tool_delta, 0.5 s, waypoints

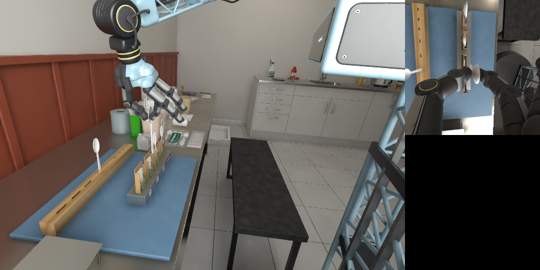R -161 203 656, 16 93 33, 98 -12 -14, 0, tips 0 -13 176, 30 110 168, 0 10 179, -30 111 168. Base. Camera 482, 2 37 93, 100 -7 0

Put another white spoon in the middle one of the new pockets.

R490497527503501493501t500502499i500500500m500495498r500500499 B500500500
